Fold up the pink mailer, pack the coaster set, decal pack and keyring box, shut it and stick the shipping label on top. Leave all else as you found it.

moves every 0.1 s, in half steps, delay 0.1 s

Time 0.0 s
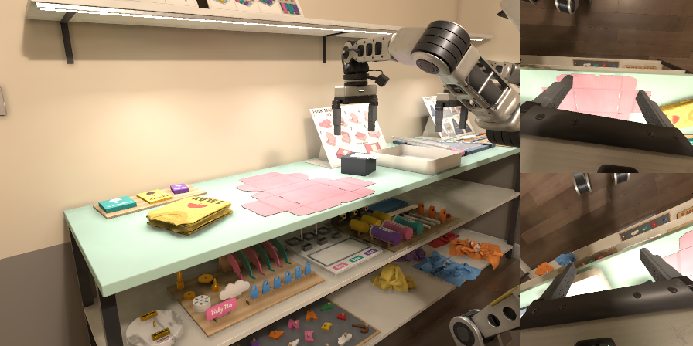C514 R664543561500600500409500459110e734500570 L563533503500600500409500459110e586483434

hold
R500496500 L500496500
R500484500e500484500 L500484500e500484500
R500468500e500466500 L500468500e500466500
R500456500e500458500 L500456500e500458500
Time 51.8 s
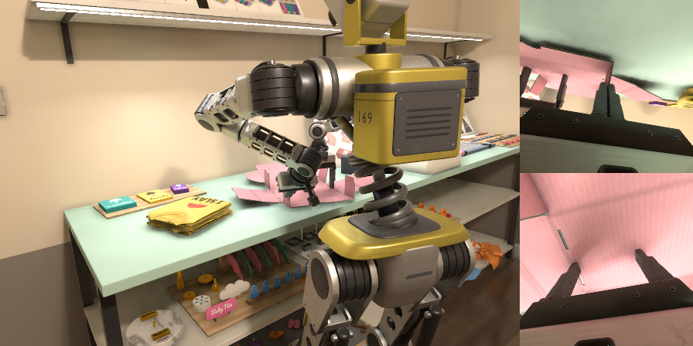C514 R547593561500600501404500472095e608509537 L515583520480568571403499474002e465514495

R502522495 L494488526446498482500
L493490529447498484500
L494494531447498484500
L493496532447498484500
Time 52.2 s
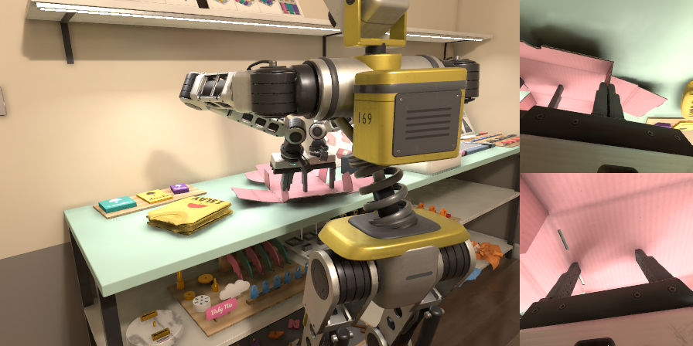C514 R547593561500600501404500472095e609509537 L514579525489593536403499474002e457500490

R502522495497500499500 L494500533447498484500
L494502533448498486500
L494506533448498486500
L494510533451498486500
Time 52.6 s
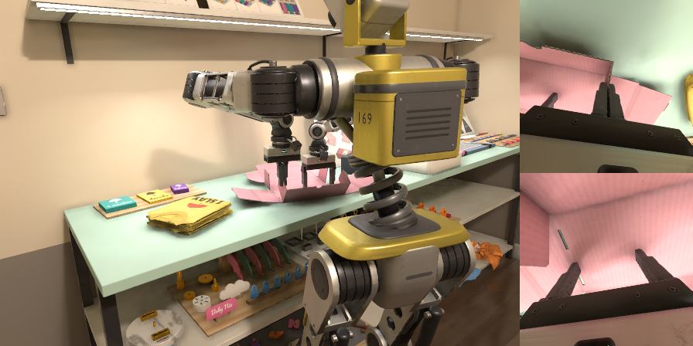C514 R547593561500600501404500472095e608509537 L512578531501600494403499474002e458499492

L494512531451498486500
L497514527459498489500
L497514523467498491500
L497514520470498492500
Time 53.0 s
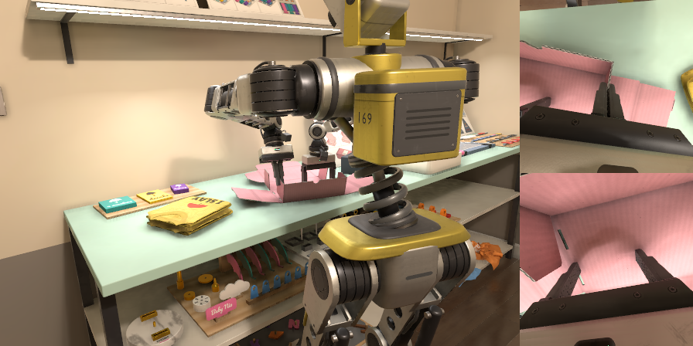C514 R547593561500600501404500472095e608509537 L511580537511590458403500475002e470508499

L499512514478498494500
L502508508492498498528
hold
hold
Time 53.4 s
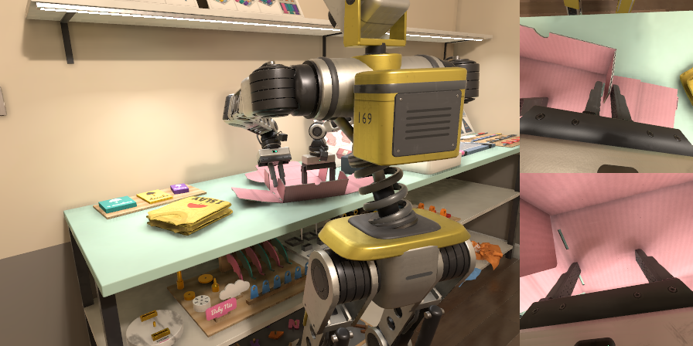C514 R547593561500600501404500472095e608509537 L511581539515583447403500474029e482514503

hold
L498500504503500501507
L495478512515510498500
L492450523529526495507e453446490
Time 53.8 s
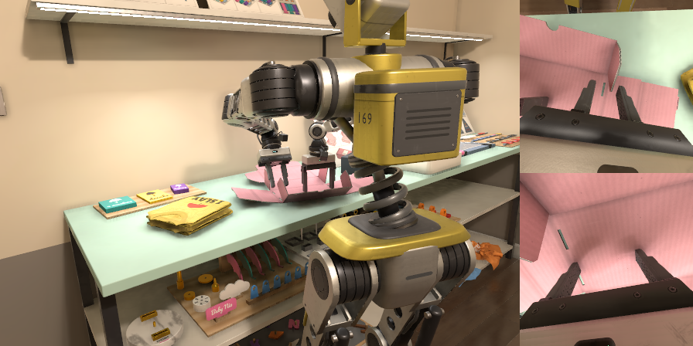C514 R547593561500600501404500472095e608509537 L511581539514585449403500475037e481514502

L489442529533538493500e459442489
L489454534531542494506e474456492
L489476536527546494500e493472499
L488494539518550495507
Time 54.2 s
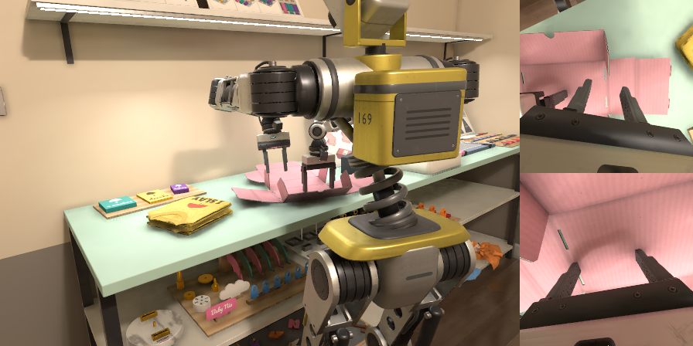C514 R547593561500600501404500472095e608509537 L509569545506595468400508505050e473503501

L487502542514552497500
L486504540514552497507
L486504540516554496500
L487504542516554496507
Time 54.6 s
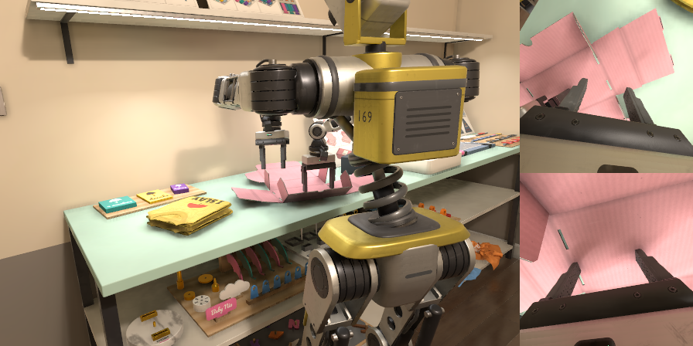C514 R547593561500600501404500472095e608509537 L506569554499598479411508545064e476502502

R501510497 L487504542515552498500
R499492498498502501515 L489504541515552498507
R478486494501502497500 L489502541516552496500e501494502
R453490486503502494500 L488500539516554496506
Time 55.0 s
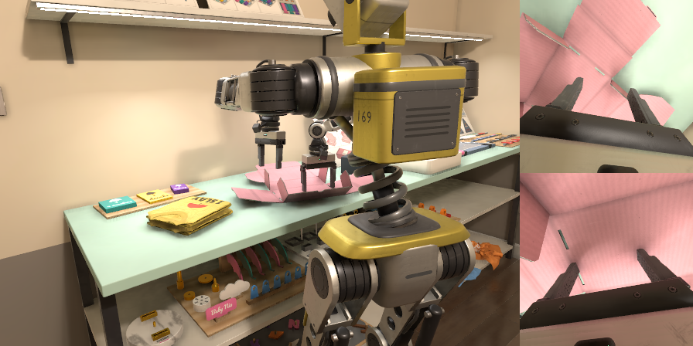C514 R547592561500600500404500473110e609509537 L503570563495600492436503577078e477502502

R457506485502500495500 L488500539517554497500
R482518496501500497500 L489502538516552496500
R498524501 L495502528511536499500
R503526501 L498502513504514500500
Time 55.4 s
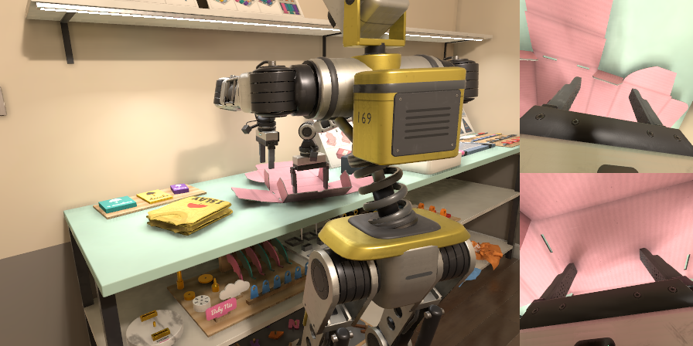C514 R539592559503600501404503473109e600510536 L501570571498600506471494595084e476502502

R503528501
L496504500
R502526499
hold
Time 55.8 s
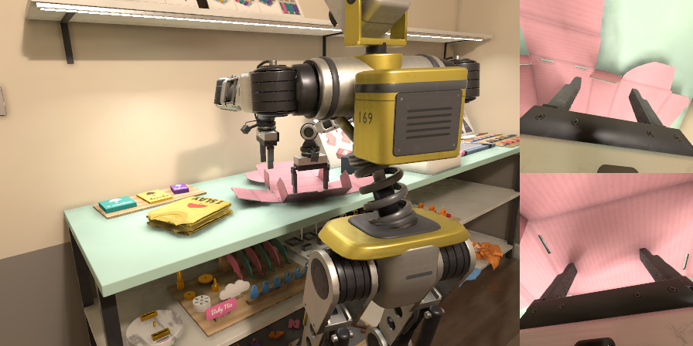C514 R539593559500600501404500473109e602511536 L501570572498600507474493596084e476503502

hold
L499522503
L499548503
L498564504
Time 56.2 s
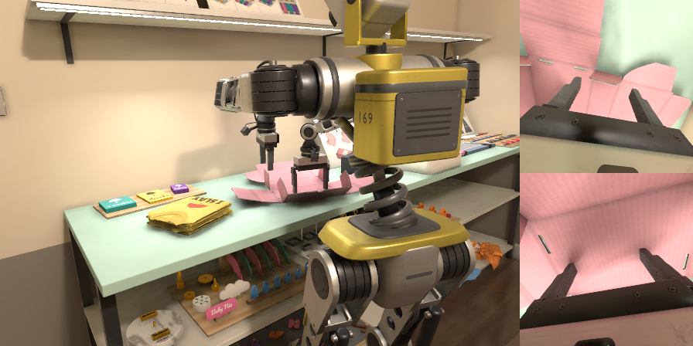C514 R539593559500600501404500473109e602511536 L501573572498600507473493596084e476504502

L497564502500500500496
L498546497
L502520487e489496497
L507490471489500497500e485484497
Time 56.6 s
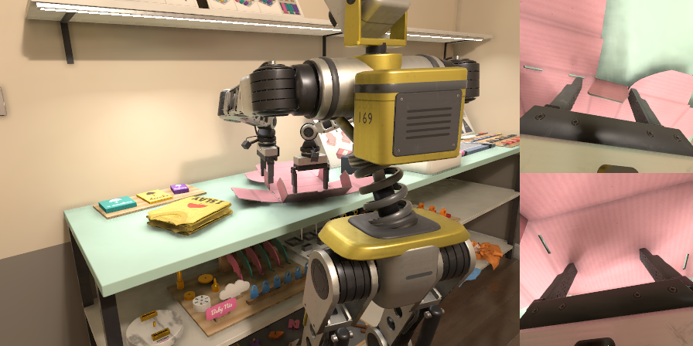C514 R539593559500600501404500473109e602511536 L501584571498600507473493596080e478511502

Re478504498 L513466454474500492515e491482500
L517462444469500490500
L515468445475502493515
L514476444478502494500
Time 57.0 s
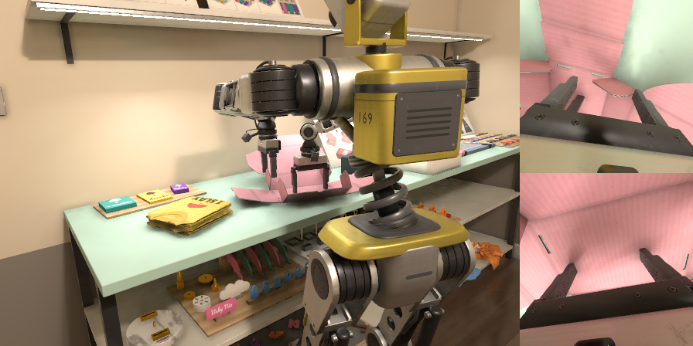C514 R539593559500600501404500473109e601510536 L503576561502600492473508596109e475506501

L513480446481500495500
L513490449482500496500
L514498451484500495500
L512504452485500495500
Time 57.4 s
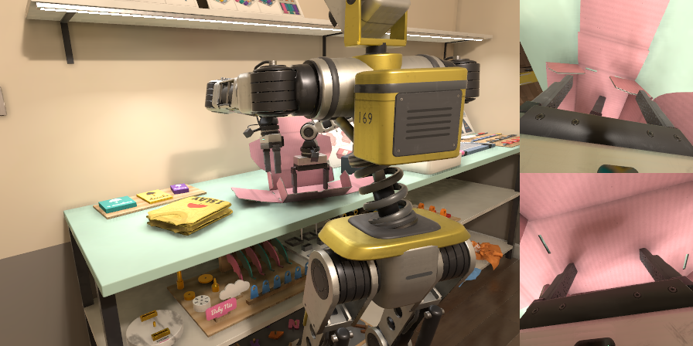C514 R539593559500600501404500473109e601510536 L506572550505598481474519595110e470504499

R503526501 L510510453486500496500e483498491
L506516467498500501500e480498489
L503518485514500504500e472498484
L498516501516500505500e482494489
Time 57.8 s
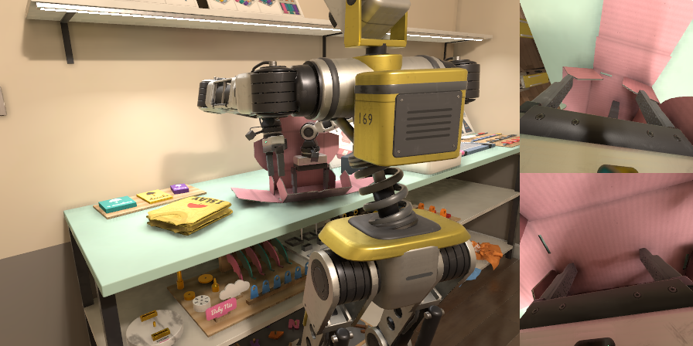C514 R539593559500600501404500473109e601510536 L508573542505598481474520594110e466504497

L495510516514500504500
L494506526511500503500
L492510527511500503500
L495514524
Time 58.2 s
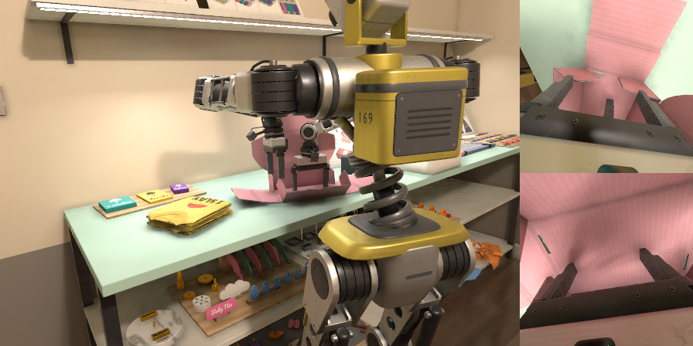C514 R539593559500600501404500473109e601510536 L508573545502600492474509596110e463502495

L495520516503500501480
L497524511
L498526508497500499471
L498528508503500501500
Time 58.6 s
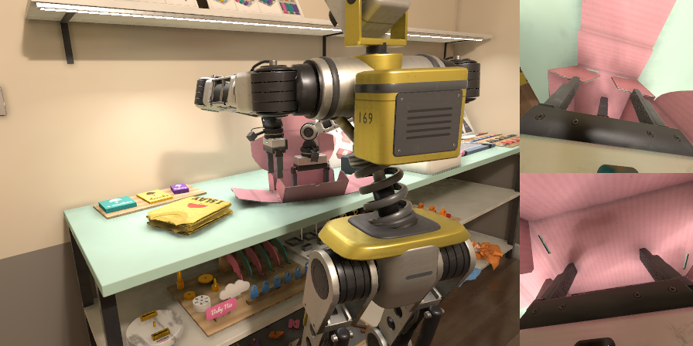C514 R539593559500600501404500473109e601510536 L507575548501600495473505596075e464502496

L499526510508502502480
L496532509511502503500
R503524501 L497526506516500505481
R503494501 L498528504511500503500
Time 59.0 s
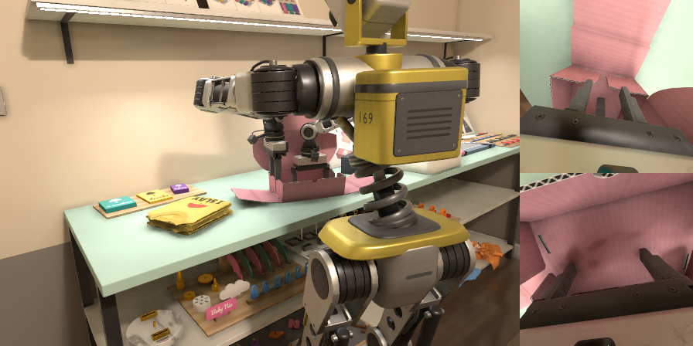C514 R539593559500600501404500473109e601510536 L507577550499600503474497596033e464503495

R502452499 L499518503504500500500
R498414501
R501400502501502497491
R512412505e522446502
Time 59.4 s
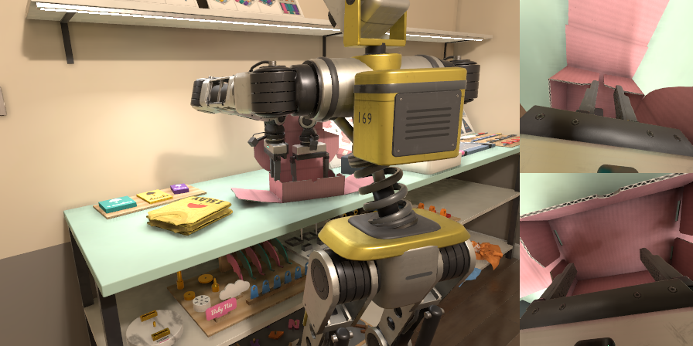C514 R539580559503600502404503473110e602504537 L508577550499600507474492596028e462503494

R523426508498500501478e532452500
R544450512497500506500
R565472518497500511474
R582488523496500514500
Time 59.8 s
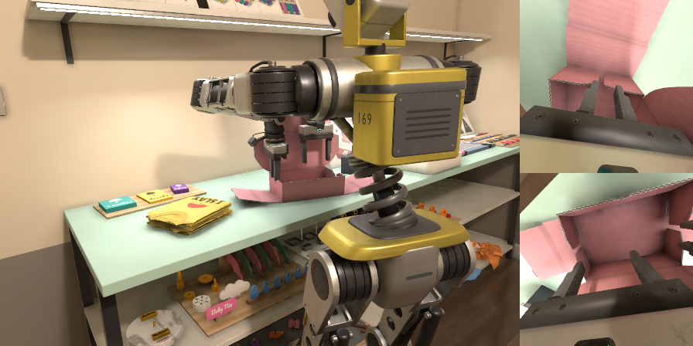C514 R547565561499600501404500474064e611494537 L508577550499600507474492596028e462503494

R589496523495500515474
R593500523494500513500e597506477
R593498523495500515482e588506473
R591502522495498515500e582508467
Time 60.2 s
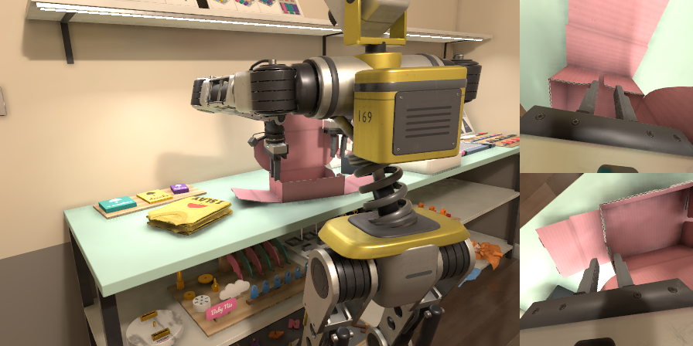C514 R567563565488599497404488474012e633495533 L508577550499600507474493596028e462503494

R591506522495500515493e574514465
R587512524495500516500e567520464
R586522525495500519500e557522463
R581530525494500522500
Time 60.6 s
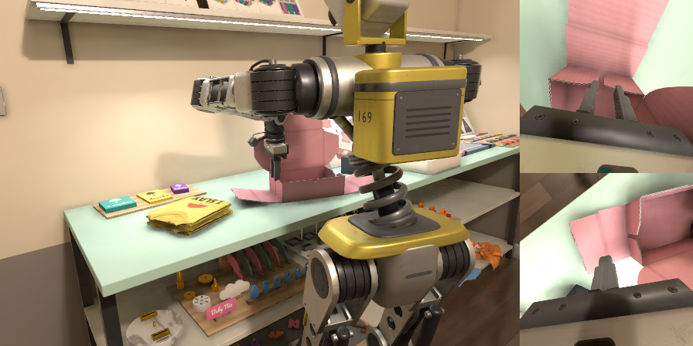C514 R587565570475597494407475474000e650498526 L508577550499600507474492596028e462503494

R575538522494500522500
R557548518494500517500
R535558512495500512500
R515566505498500505500
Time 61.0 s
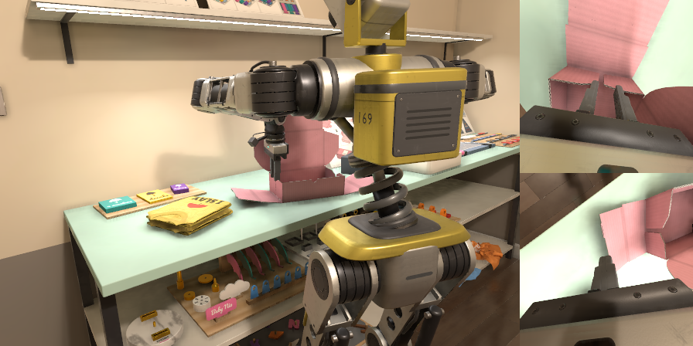C514 R602574574461592489412460476000e658504520 L508577550499600508474492596028e462503494

R502572503499500503500
R499552503
R498522501
hold
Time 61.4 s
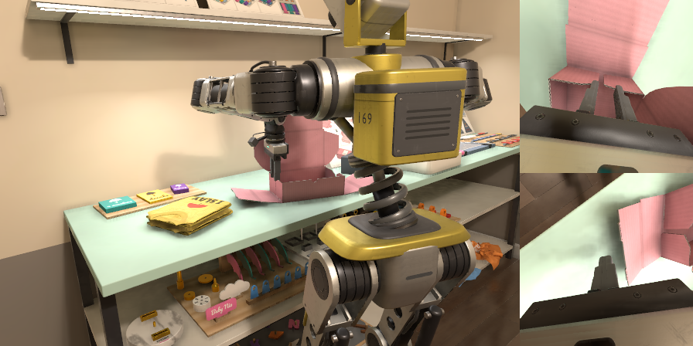C514 R603586575459591489413458476000e656511521 L508577550499600507474492596028e462503494

hold
R496516500
R490530499e491506505
R480522497e487502510
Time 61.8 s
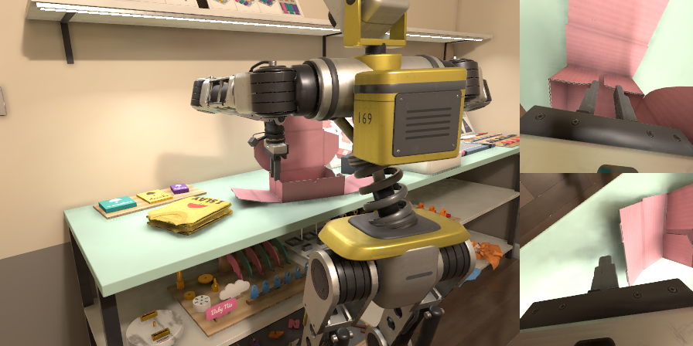C514 R602588574459591489413458476000e655511521 L508577550499600508474492596028e462503494

R471502498
R474474494
R476446495
R471434493
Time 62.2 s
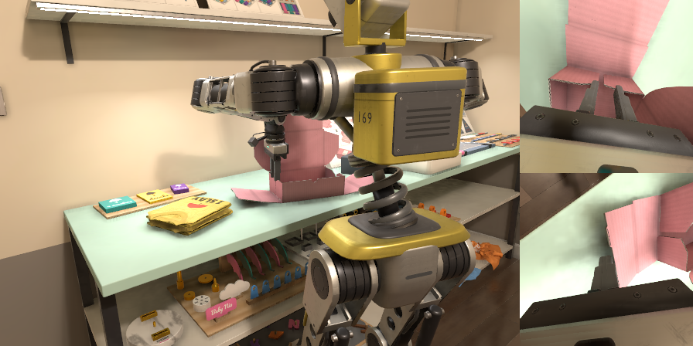C514 R597586573459591489413458476000e654511522 L508577550499600507474492596028e462503494

R463434491
R463442491
R463452491500500500520
R460460490e494476506
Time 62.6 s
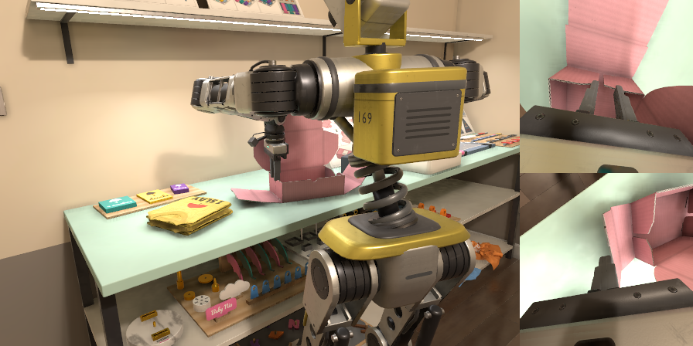C514 R590572571460591489412458476000e655505522 L507577550499600508474492596028e462503494

R455468489498498501528
R449476487
R446486487500500500520
R447494488
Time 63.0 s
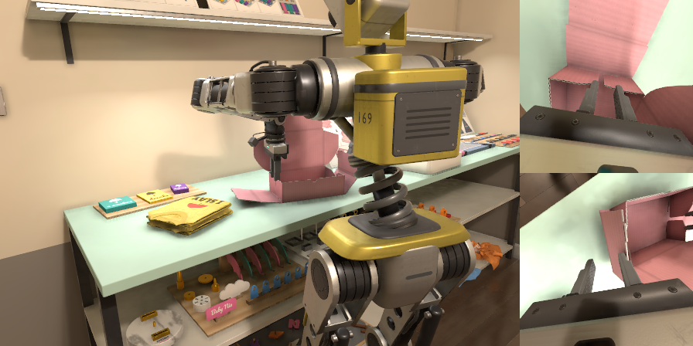C514 R579565568460591489413458475055e652502524 L508577550499600508474492596028e462503494

R449500487500500500510 L497518499
R452506488
R454512487
R456520488
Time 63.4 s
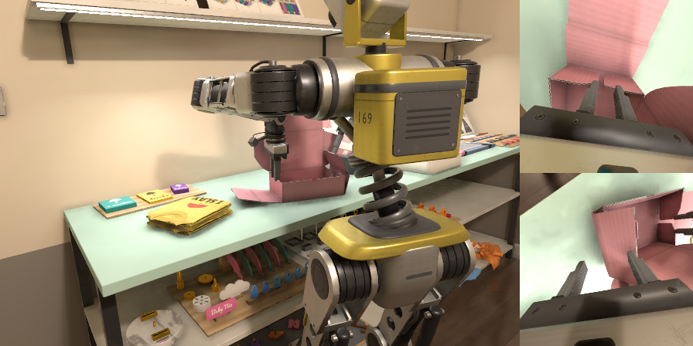C514 R568565565459591489413458476070e647501527 L508577550499600508474492596028e462503494

R458526491e473506513
R468530493502498495500e469500515
R476536495503500489500
R480542497503500485500
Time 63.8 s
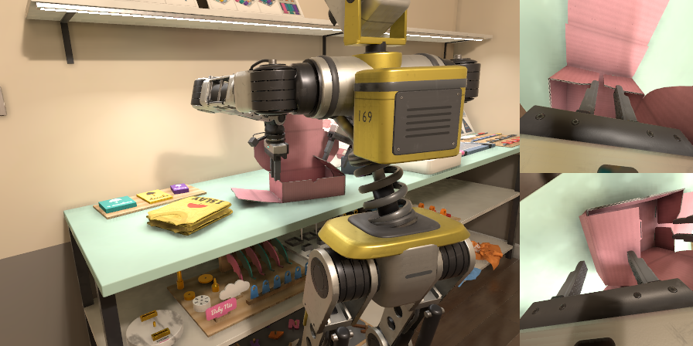C514 R560570562462592490412460475070e641502530 L508577550499600508474492596028e462503494

R483544498504500482491
R487538498504500479500
R491530500506500478488
R497528502507500475500
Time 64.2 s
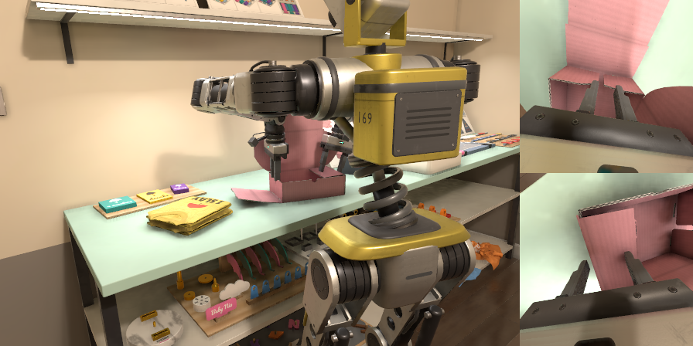C514 R557578562475596493407474474056e633503534 L508577550499600508474492596028e462503494

R499528503508500474500
R501532502508500473500
R504536502507500471493
R506532503504500482500e462498506
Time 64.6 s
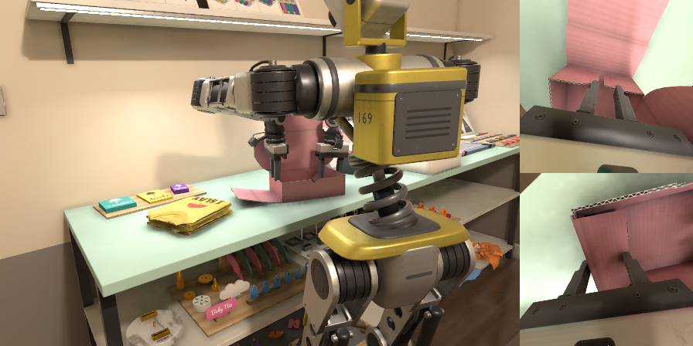C514 R557584562494600499404494473049e623503536 L508577550499600508474492596028e462503494

R509526504502500495492e489502501
R512522505
R514520504500500500487
R515512505
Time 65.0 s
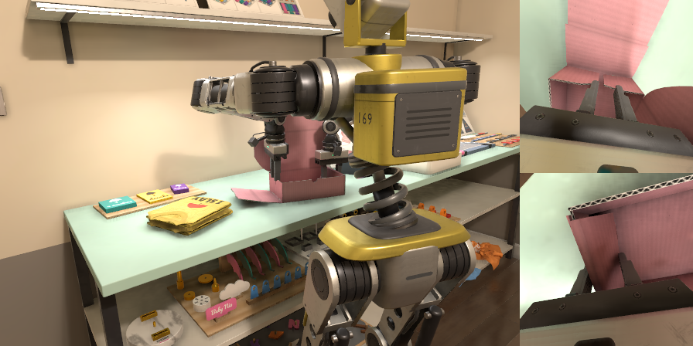C514 R559590562499600500404499473030e619504537 L508577550499600508474492596028e462503494

R520508507
R520508507501500497471
hold
hold
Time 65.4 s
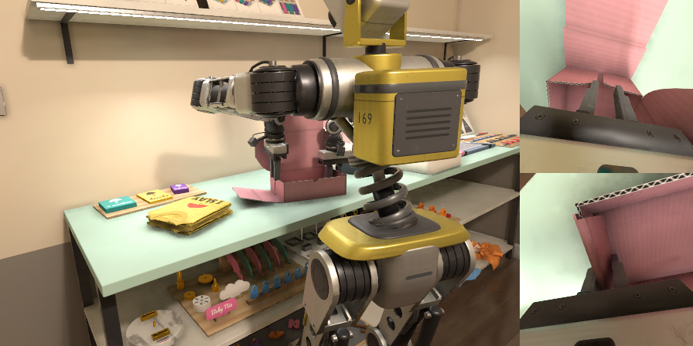C514 R562589563499600501404499473009e621504536 L508577550499600508474492596028e462503494

hold
R497510499
R497510499497498499497
hold
R496514500 L496510498
R496518500498500501507 L495480498496496500500
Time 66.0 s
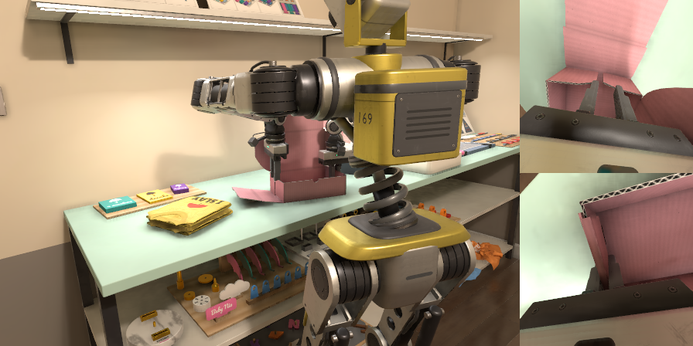C514 R562589563500600501404500473009e621504536 L508577550499600508474492596028e462503494

R497522499e496510500 L492448498496492498495e490468494
R499526498498500501500 L482446496497482495500
R499528498 L472472491495472491495
R499528498 L467490491494466490500
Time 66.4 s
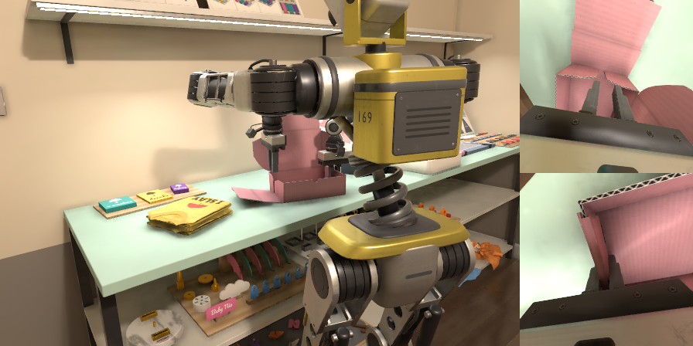C514 R562590564500600501404500473009e621504536 L505569549500600506467494594023e459498493

R501520497498500501511 L470492492494464490495
R501514497 L469492490491466489500
R498492501 L468490488493466488496
R498454501 L468490488494464490500
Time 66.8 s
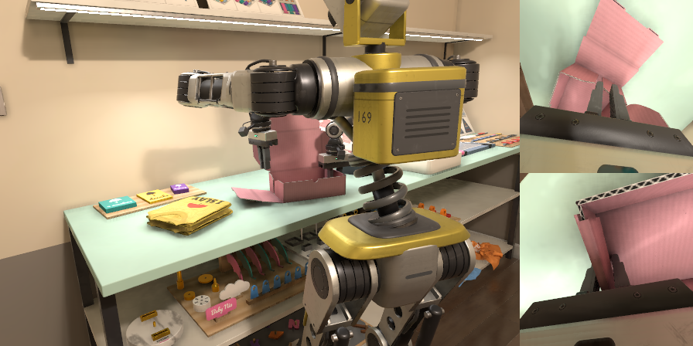C514 R562593563500600500404500473020e621505536 L498567546507600501443503582013e453499488

R498414501 L468492488494466490500
R500404500e513474499 L468494488494466490500e476496474
R499414498499500498480e511454496 L468496488494466490492
R500450500e501458497 L469498490494466490500
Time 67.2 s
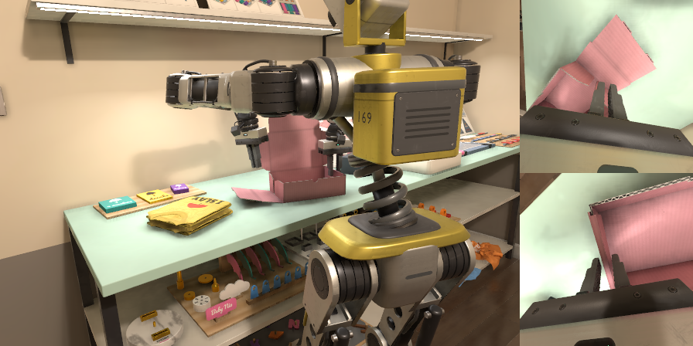C514 R562578563500600501404500473020e625499536 L491565544515599500424512564008e448499482

R498484501 L467500491494464490500
R500504500500500496500 L467504491494464490500
R500506500503500489500 L467506491494466490500
R500516500504500486500 L468510488494466490500
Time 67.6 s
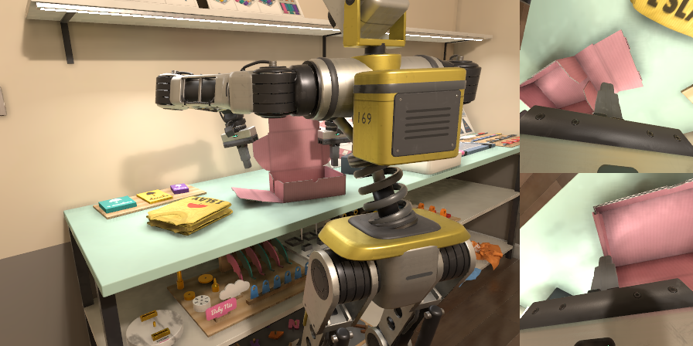C514 R562571563501600501404502473000e624494535 L484565542523597501411521540000e443499476

R500526500503500489500 L469512490494466490500
R500532500502500492500 L470512492494466490500
R500530500 L467512491493464488500
R500530500 L466514492493464488500
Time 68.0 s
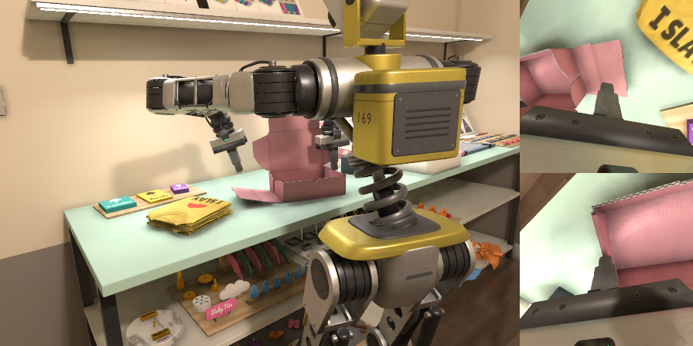C514 R562575563510599503404510474000e619495536 L477567539531595504406530514000e439502470

R500528500 L468516495494466490500
R500524500 L470520496495468491500
R500520500 L472524495495470491500
L478538498495478491500
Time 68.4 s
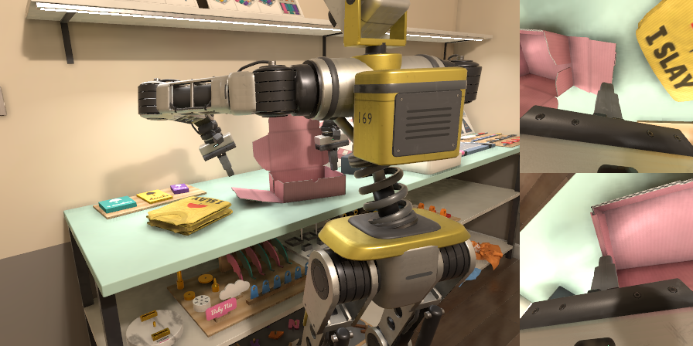C514 R562575563510599504404511474000e619495536 L470570537537593509408538487000e436504464

R500518500 L488554500497488495500e502516503
L497568502498494497500
L501570502501498497500
L501546502
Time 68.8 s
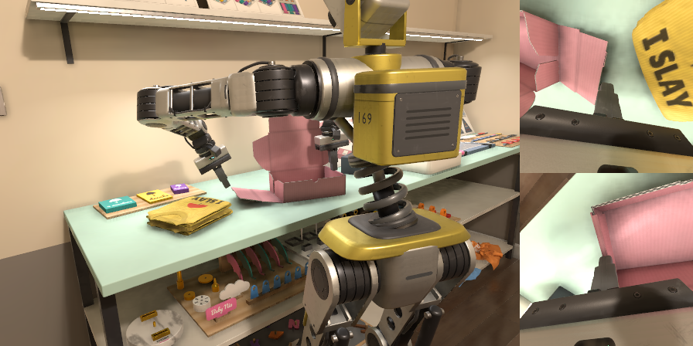C514 R562575563511599503404511474000e619495536 L467581537540591511412542476000e436508463

L499516503
hold
hold
L505518504
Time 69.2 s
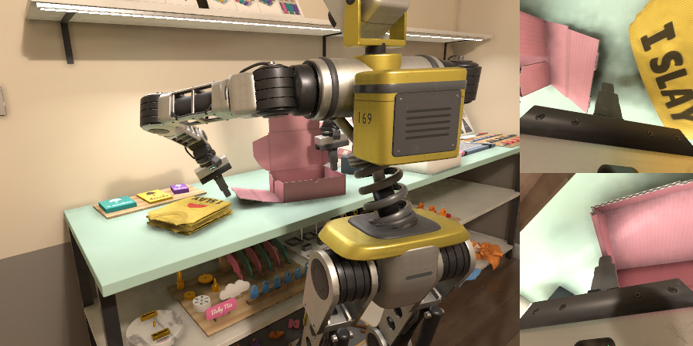C514 R562575563510599503404511474000e619495536 L467587537541591512413542476000e436511464

L511534507
L521526509
R502518499 L526504508
L526470508
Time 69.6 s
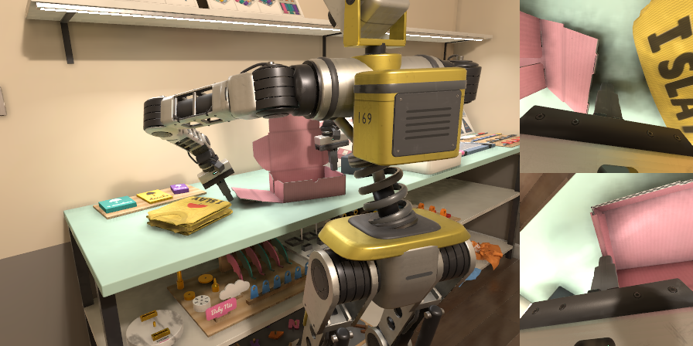C514 R562575563511599503404511474000e619495536 L469591538541591512413542476000e438513466

L521440509e495470498
L527428510e496464500
L536428511e499466507
L540438514e503474510
